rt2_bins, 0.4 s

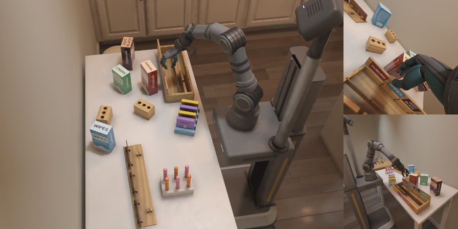R 352 -329 169, 4 0 -100, 100 6 4, 20, tips 13 23 104, 18 55 105, 3 56 105. Base. Camera 542 996 1373, -10 -64 -76, -99 15 1

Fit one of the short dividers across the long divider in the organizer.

0 156 196 134 128 128 128 192 128 128 128 128 128 128 128 128 128 128 128 128
